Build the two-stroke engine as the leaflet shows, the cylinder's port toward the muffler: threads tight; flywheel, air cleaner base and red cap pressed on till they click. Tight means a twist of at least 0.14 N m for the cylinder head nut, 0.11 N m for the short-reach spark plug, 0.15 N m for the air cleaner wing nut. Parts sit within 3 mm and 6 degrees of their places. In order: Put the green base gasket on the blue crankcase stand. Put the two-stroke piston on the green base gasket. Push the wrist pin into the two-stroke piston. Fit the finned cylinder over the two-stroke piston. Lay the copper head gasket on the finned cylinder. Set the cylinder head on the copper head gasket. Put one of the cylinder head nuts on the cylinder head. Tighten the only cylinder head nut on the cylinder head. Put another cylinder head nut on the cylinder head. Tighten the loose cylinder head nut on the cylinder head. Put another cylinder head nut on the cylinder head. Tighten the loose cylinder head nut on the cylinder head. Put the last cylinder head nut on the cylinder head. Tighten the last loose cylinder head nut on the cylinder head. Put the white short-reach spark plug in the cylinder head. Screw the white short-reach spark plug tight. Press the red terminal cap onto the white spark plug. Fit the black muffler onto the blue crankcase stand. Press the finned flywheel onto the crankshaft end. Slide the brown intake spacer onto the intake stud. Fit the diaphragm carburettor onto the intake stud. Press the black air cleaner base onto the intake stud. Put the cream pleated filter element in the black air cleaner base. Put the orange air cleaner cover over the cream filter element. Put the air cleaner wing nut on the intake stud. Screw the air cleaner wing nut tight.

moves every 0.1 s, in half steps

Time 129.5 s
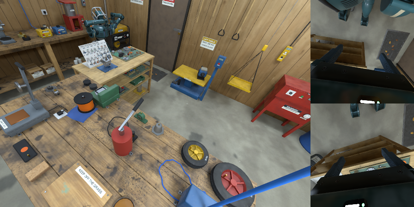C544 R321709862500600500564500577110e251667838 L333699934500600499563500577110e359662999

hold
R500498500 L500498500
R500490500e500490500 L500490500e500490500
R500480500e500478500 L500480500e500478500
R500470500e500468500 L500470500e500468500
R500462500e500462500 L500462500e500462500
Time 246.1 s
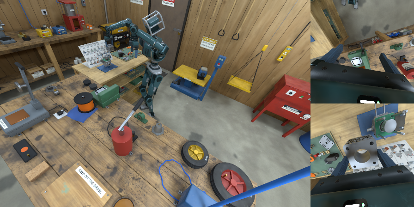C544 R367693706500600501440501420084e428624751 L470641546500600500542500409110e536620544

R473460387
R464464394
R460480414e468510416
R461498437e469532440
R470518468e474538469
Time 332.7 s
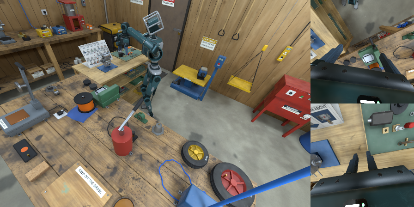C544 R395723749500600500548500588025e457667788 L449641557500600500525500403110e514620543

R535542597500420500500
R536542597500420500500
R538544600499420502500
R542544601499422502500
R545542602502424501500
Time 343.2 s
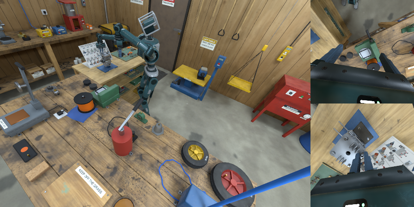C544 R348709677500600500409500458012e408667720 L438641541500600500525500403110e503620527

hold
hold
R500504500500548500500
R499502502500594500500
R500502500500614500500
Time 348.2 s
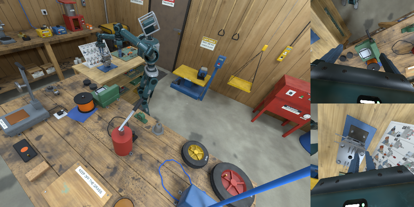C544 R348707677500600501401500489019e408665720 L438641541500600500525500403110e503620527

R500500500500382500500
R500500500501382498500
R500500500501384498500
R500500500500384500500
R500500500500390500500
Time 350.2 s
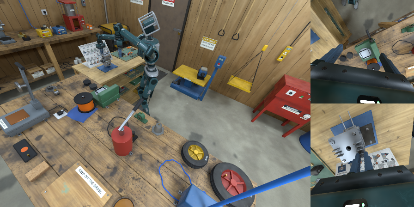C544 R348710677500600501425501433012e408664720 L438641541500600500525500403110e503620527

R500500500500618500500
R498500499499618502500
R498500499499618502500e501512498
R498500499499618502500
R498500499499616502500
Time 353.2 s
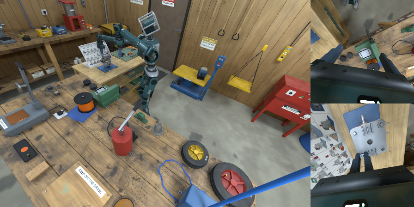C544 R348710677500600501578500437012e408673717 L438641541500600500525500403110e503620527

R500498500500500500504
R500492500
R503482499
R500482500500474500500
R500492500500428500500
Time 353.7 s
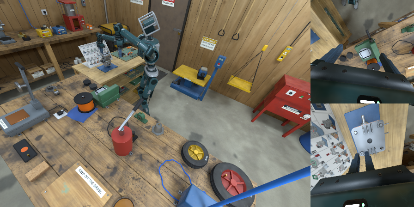C544 R348707677500600501582500443016e408672716 L438641541500600500525500403110e503620527

R500500500500396500503
R500500500500384500500
R500500500500382500500
R500500500502382501500
R500500500502382501500
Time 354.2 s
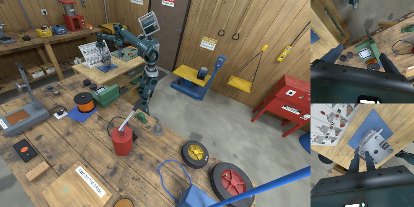C544 R348707677500600501591500541019e408669718 L438641541500600500525500403110e503620527

R500500500500382500500e499498502
R499500502500384500500
R500502500501382498500
R500500500501382498500
R501500498500382500500
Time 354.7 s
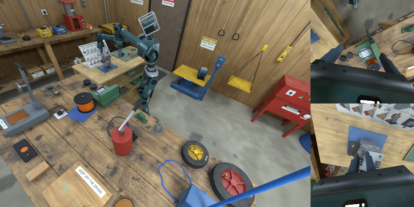C544 R348707677500600501505499600019e408667719 L438641541500600500525500403110e503620527

R500498500500382500500
R500500500500382500500
R500500500500384500500
R500500500500384500500
R500500500500382500500
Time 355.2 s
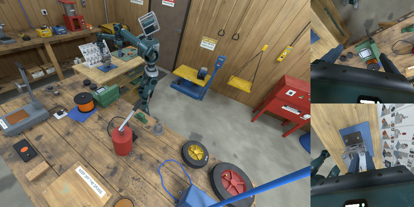C544 R348707676500600501414499551019e408665720 L438641541500600500525500403110e503620527

R500500500501382498500
R500500500501382498500
R500500500500382500500
R500500500500382500500
R500500500500382500500
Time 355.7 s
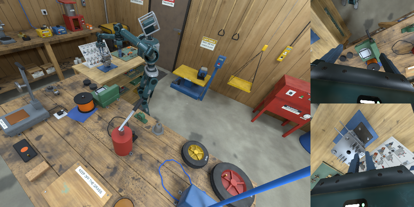C544 R348707676500600501415500447019e408664720 L438641541500600500525500403110e503620527

R499500502501382498500
R499500502501382498500
R500506500500410500500
R500516500500456500500
R500518500
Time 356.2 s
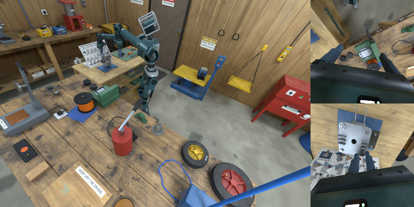C544 R348708677500600501484501401019e408663721 L438641541500600500525500403110e503620527

hold
R500502500500500500500
hold
hold
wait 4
R500502500500500500481
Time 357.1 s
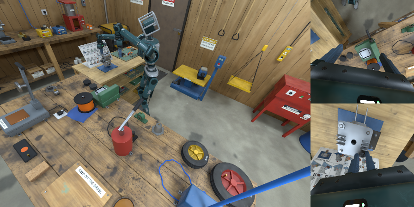C544 R348710677500600501484501401019e408664720 L438641541500600500525500403110e503620527

hold
hold
R500500500
R500500500500526500500
R500500500500572500500
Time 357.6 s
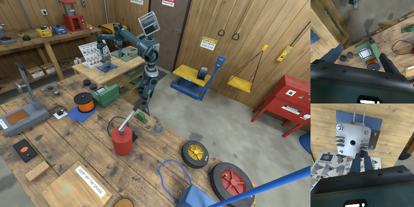C544 R348710677501600501470501405012e408664720 L438641541500600500525500403110e503620527

R500500500499606502500
R500500500499616502500
R500500500500618500500e503512499
R500500500500618500500
R498500499500618500500
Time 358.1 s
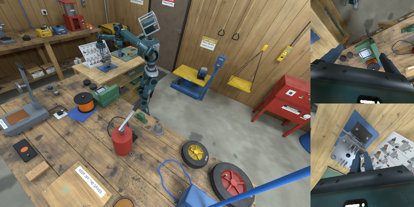C544 R348710677500600501402501481012e408666720 L438641541500600500525500403110e503620527

R498500499499616502500
R498500499499618502500
R498500499499618502500
R498500499499618502500
R498500499500618500500
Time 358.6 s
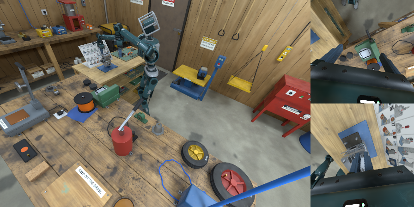C544 R348710677500600500438500578012e408667720 L438641541500600500525500403110e503620527

R498500499500618500500
R498500499499618502500
R498500499501616503500
R498500499502616501500e500512492
R498500499500618500500
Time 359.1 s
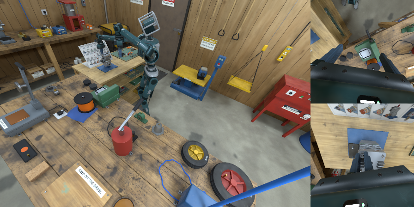C544 R348710677500600501540499591012e408669719 L438641541500600500525500403110e503620527

R497500501499618502500
R497500501499618502500
R497500501500618500500
R497500501500618500500
R497500501500618500500
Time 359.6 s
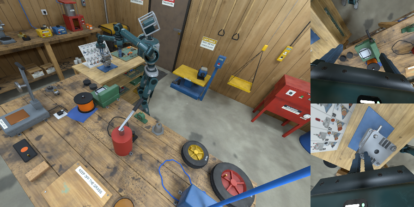C544 R348710677500600500600500506012e408672718 L438641541500600500525500403110e503620527

R497500501500618500500
R497500501502618501500
R497500501502592501500
R500500500499546502500
hold
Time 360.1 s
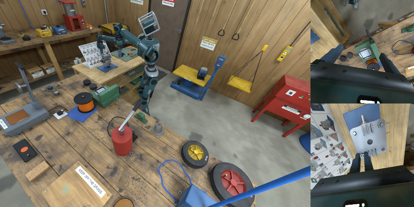C544 R348710677500600501577500437012e408673717 L438641541500600500525500403110e503620527

R500500500500500500500
hold
hold
R500500500500500500510
R500500500500500500504
R500494500
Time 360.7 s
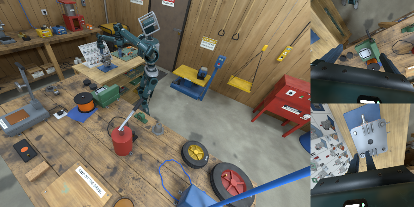C544 R348710677500600501577500437018e408673717 L438641541500600500525500403110e503620527

R501484498
R500480500500474500500
R500490500500428500500
R499498502500396500503e501496504
R499500502500384500500
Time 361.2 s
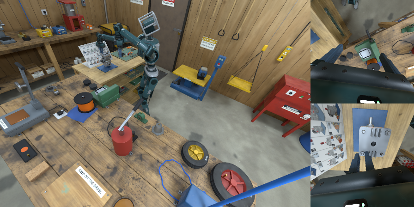C544 R348707677500600500597500477019e408671717 L438641541500600500525500403110e503620527

R500500500502382501500
R500500500502382501500
R500500500501382498500
R500500500501382498500
R500500500500384500500
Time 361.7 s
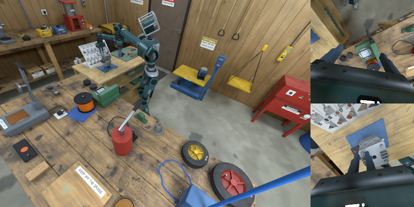C544 R348707677500600501565499576019e408669718 L438641541500600500525500403110e503620527

R500500500500384500500
R500500500500382500500
R500500500500382500500
R500500500500382500500
R502500501501382498500
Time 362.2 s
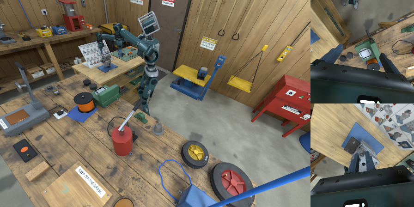C544 R347707677499600501463499593019e408666719 L437641541500600500525500403110e503620527

R504498499501382498500
R504498499501382498500
R504498501501382498500
R500500500500382500500
R500502500500382500500
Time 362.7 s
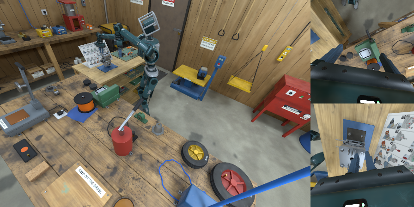C544 R348707677500600501401500510019e408664720 L438641541500600500525500403110e503620527

R500500500501382498500
R500500500501382498500
R500500500500382500500
R500500500500384500500
R500500500500384500500
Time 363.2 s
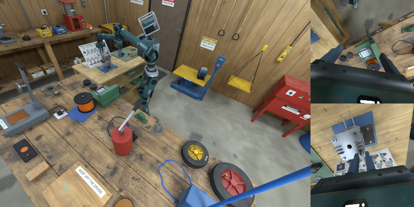C544 R348707677500600501445501416019e408663721 L438641541500600500525500403110e503620527

R500506500501408498500
R500516500501454498500
R500520500500488500500
hold
hold
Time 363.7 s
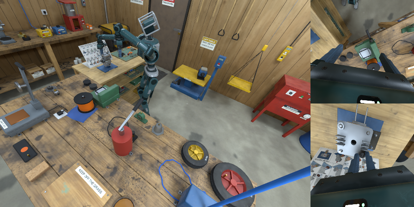C544 R348710677500600501484501401019e408664721 L438641541500600500525500403110e503620527

hold
R500500500500500500481
hold
R500500500
hold
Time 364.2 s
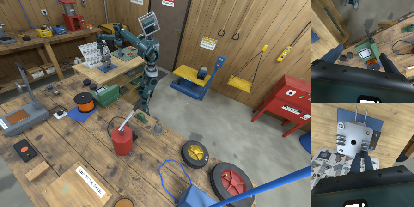C544 R348710677500600501484501401012e408664721 L438641541500600500525500403110e503620527

R500500500500508500500
R500498500500550500500
R498498499500592500500e501510496
R498498499499612502500
R498498499499618502500
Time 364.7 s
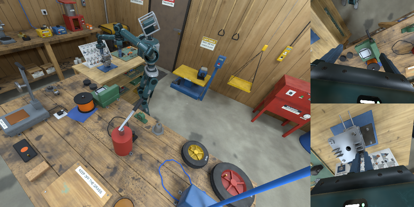C544 R348710677500600501426501433012e408665720 L438641541500600500525500403110e503620527

R498498499499618502500
R498498499499618502500
R498498499499618502500
R498498499499618502500
R498498499499618502500
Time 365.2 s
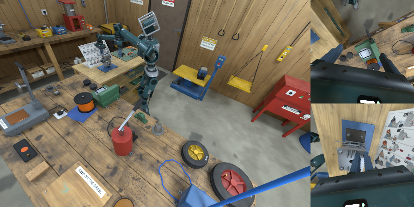C544 R348710677500600501406500535012e408667720 L438641541500600500525500403110e503620527

R498498499499618502500
R498498499499616502500
R498498499499616502500
R498498499499618502500
R498498499501618503500e500512494
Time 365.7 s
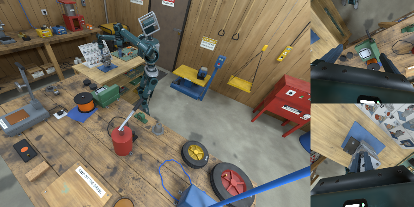C544 R348710677500600500488500599012e408668720 L438641541500600500525500403110e503620527

R498498499502618501500
R498498499500618500500
R498498499499618502500
R498498499499618502500
R498498499499616502500
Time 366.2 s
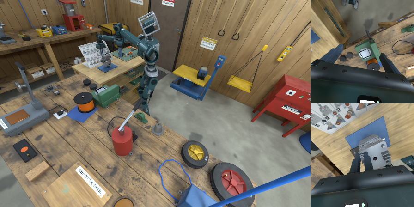C544 R348710677501600501582499557012e408671718 L438641541500600500525500403110e503620527

R498498499500616500500
R498498499500618500500
R498498499500618500500
R498498499499618502500
R498498499501610503500e500512492
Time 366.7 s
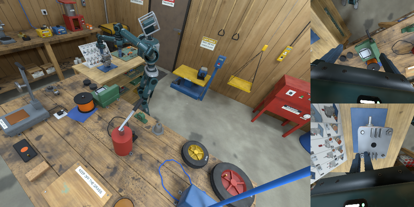C544 R348710677500600500589500454012e408673717 L438641541500600500525500403110e503620527

R498498499500570500500
hold
hold
hold
R498498499499500502510
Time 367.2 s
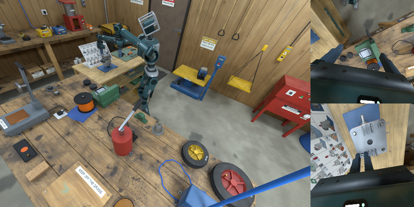C544 R348710677501600500577500437013e408674716 L438641541500600500525500403110e503620527

R498498499499500502504
R500494500
R503482499
R502478501501474498500
R500488500501428498500
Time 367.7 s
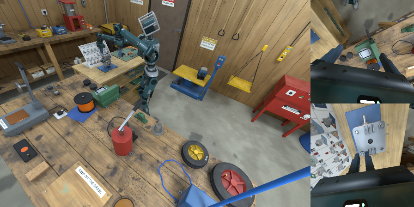C544 R348707677501600500585500448016e408672716 L438641541500600500525500403110e503620527

R500498500500394500503
R500500500500384500500
R500500500500382500500
R500500500500382500500
R500500500500382500500
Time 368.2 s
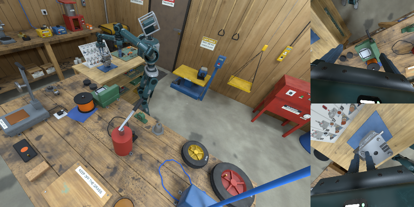C544 R348707677500600501586499550019e408669718 L438641541500600500525500403110e503620527

R500500500500382500500
R500500500500382500500
R500500500500384500500
R500500500500382500500
R500500500500382500500
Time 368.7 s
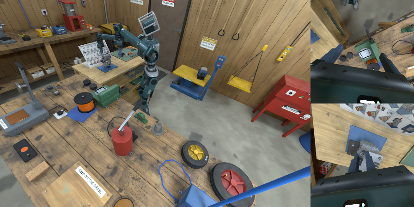C544 R348707677500600501495499600019e408667719 L438641541500600500525500403110e503620527

R500500500500382500500
R500500500500384500500
R500500500500384500500
R500500500500382500500
R500500500500382500500
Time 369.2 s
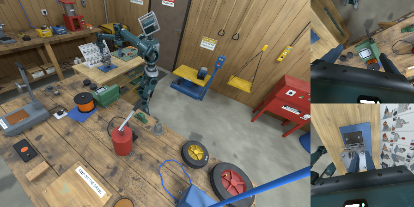C544 R348707677500600501409500542019e408665720 L438641541500600500525500403110e503620527

R500500500500382500500
R500500500500382500500
R500500500501382498500
R500500500501382498500
R500500500500382500500
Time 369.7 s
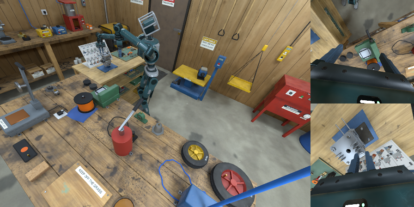C544 R348707676500600501421501438019e408663720 L438641541500600500525500403110e503620527

R499498502500384500500
R500500500500384500500
R500508500500408500500
R500518500500454500500
R500520500
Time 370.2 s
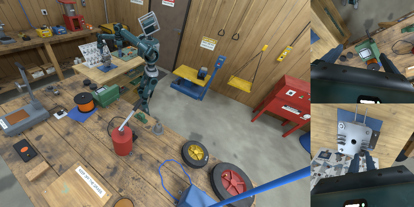C544 R348709677500600500484500401019e408663721 L438641541500600500525500403110e503620527

R500512500
hold
hold
R500500500500500500481
hold
hold
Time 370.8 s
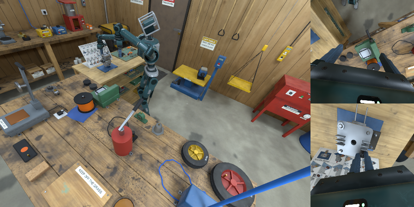C544 R348710677500600500484500401013e408664721 L438641541500600500525500403110e503620527

hold
R500500500500508500500
R500500500500548500500e497508495
R500500500500592500500
R498500499500614500500
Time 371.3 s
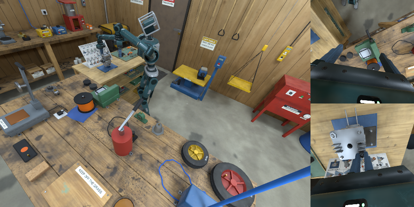C544 R348710677500600501442501419012e408665721 L438641541500600500525500403110e503620527

R498500499500618500500
R498500499500618500500
R498500499499618502500
R499500497499616502500
R499500497499616502500
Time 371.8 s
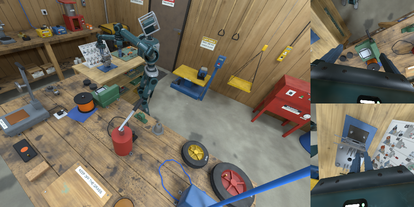C544 R348710677500600501401500514012e408666720 L438641541500600500525500403110e503620527

R498500499499618502500
R498500499500618500500
R498500499500616500500
R498500499499616502500e499514496
R498500499501618503500
